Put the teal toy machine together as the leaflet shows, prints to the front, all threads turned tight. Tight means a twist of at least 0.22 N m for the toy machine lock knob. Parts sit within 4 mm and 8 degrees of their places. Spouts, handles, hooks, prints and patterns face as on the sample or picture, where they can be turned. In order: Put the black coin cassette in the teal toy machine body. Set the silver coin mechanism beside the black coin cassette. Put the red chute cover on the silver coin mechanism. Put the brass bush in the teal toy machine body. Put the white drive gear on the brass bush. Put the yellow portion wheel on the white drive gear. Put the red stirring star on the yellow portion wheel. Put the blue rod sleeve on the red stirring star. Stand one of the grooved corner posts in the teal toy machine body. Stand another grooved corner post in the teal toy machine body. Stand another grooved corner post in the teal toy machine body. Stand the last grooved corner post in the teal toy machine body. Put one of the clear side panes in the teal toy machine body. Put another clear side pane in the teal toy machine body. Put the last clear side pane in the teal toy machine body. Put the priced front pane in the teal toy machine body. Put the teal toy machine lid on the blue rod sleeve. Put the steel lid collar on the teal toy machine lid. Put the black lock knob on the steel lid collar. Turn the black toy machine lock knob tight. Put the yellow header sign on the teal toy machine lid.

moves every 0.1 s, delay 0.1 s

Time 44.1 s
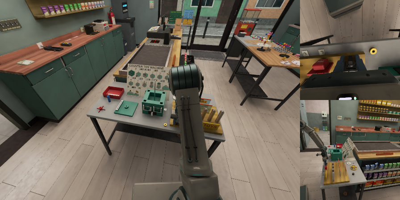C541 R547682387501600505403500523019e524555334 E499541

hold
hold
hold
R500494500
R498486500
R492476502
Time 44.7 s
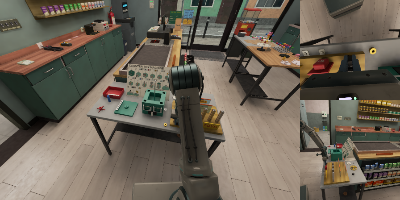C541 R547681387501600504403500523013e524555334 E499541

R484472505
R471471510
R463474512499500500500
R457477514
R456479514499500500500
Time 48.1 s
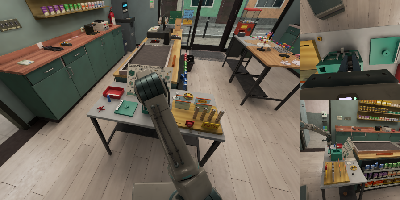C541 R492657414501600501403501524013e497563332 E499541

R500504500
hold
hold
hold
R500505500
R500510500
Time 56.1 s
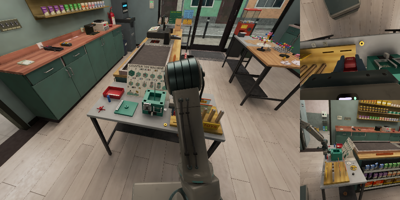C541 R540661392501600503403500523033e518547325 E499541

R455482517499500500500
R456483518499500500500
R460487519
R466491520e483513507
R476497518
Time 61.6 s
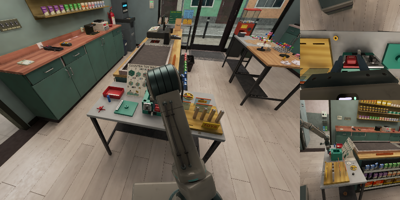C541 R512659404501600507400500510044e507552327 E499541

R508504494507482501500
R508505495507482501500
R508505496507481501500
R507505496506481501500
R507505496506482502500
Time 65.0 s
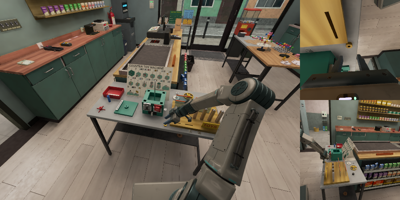C541 R525678391441579515476500403044e580566327 E499541

R500521500
R500519500501499500500
R500514500
R500508500
R500504500
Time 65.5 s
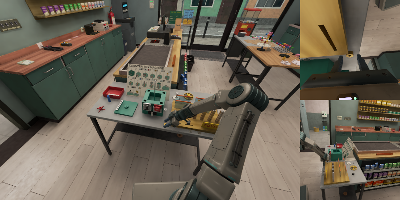C541 R525687390440579515477501403044e582573331 E499541

hold
hold
R500500500500500499460
R500500500500500499460
R500500500500500500470
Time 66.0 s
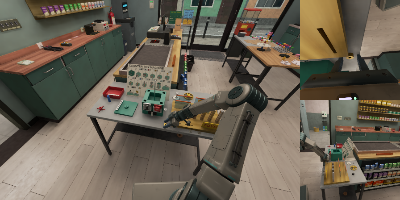C541 R525689391441579515477501403030e582574331 E499541

hold
hold
hold
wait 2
R499494501
R499486502
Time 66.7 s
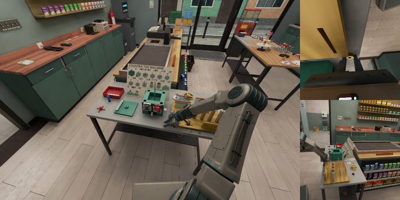C541 R525689391441579515477501403022e582574331 E499541

R497474505
R495466509e484475493
R493456515
R491449519499500500500
R490446522
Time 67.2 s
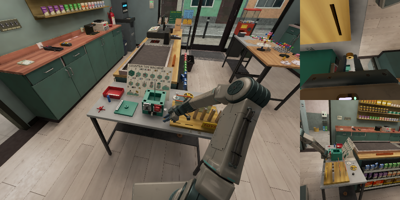C541 R523675394441579515477501403022e577565328 E499541

R489447524
R488449527
R488450529
R488452531
R488452532
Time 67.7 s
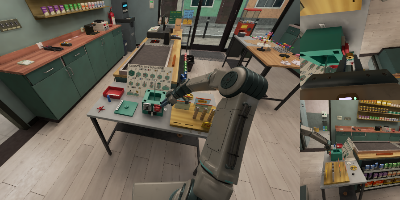C541 R518648407441579514477500403022e565554326 E499541

R487453533
R487453533
R487455534
R486457535
R486466534
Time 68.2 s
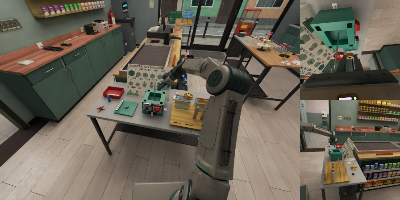C541 R512624424441579514477500403022e556556331 E499541

R487477531
R490492523
R493502515
R497506508
R499505503
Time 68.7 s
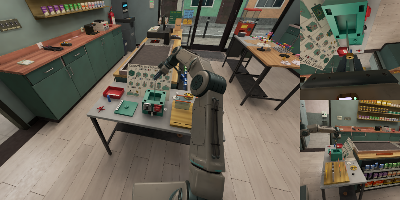C541 R506615437441579514477500403022e548566341 E499541

hold
hold
hold
R500500500
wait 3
R500501500
R500503500501500501500
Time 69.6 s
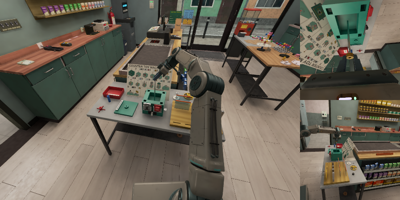C541 R506616438441579514477500403022e548567342 E499541

R500505500
R501506500
R500506500
R500506500
R500506500
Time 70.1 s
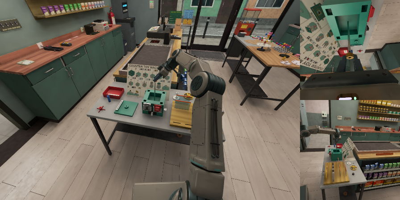C541 R506619438440579515477501403022e549567342 E499541

R500506500
R500506500
R500506500
R501506499
R500505500
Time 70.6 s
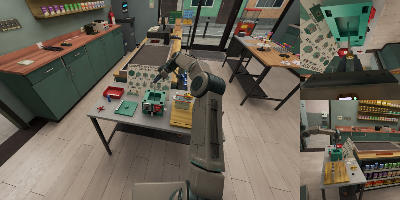C541 R506622438440579515477501403022e549568342 E499541

R500502500
hold
hold
R501506500
R500515500
R500527500
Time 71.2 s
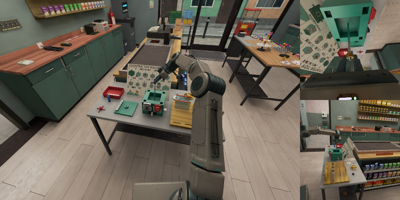C541 R506624438440579515477501403022e550568342 E499541

R500535500
R501543500
R500549500
R500552500
R500552499
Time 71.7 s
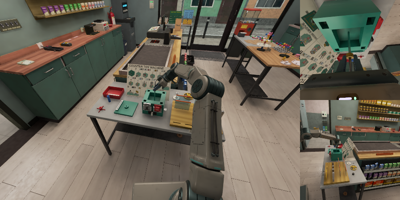C541 R506642438440579515477501403022e552574345 E499541

R500546500
R500539499
R500528500
R500519500
R500510500
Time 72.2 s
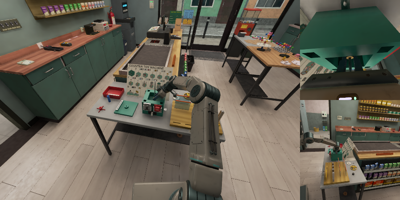C541 R506664438440579515477501403021e554584349 E499541

R500505500
hold
hold
hold
R500501500500500500513
hold
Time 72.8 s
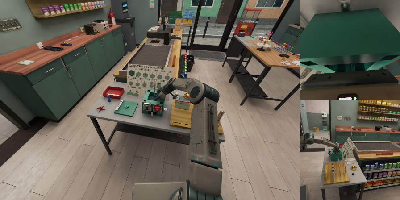C541 R506667438440579515477501403021e554585350 E499541

hold
hold
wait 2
R505494499
R509488498
R516478496
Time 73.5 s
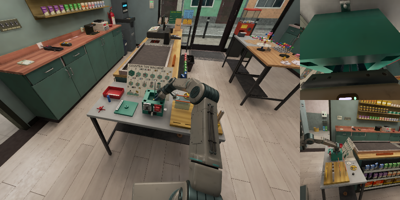C541 R507667438440579515477501403034e555585350 E499541

R521472495
R523463495
R520456495499501500500
R512450497499502500500
R505448499500503500500
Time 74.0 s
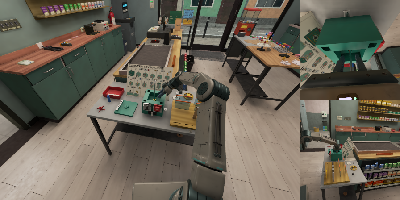C541 R516651435440579515476501403034e559576344 E499541

R500448501500503500500
R498448501500503500500
R497452501500502500500
R497459501500502500500
R498469501500502500500
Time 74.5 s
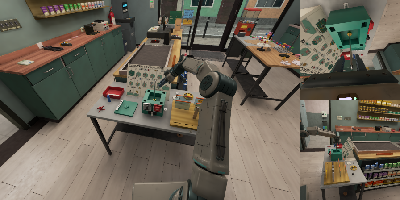C541 R517625435441579518472501404034e556565338 E499541

R498478501
R499487500
R499493501
hold
R500499500
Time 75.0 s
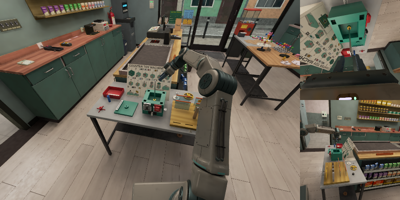C541 R516615436441579519470501405034e554562337 E499541

hold
hold
hold
B504500500
B514500500
B529500500
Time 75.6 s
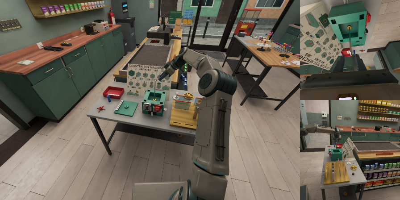C541 R516614436441579519470501405034e554562337 E499541

B544500500
R500501502 B556500500
B562500500
B562500500
B558500500
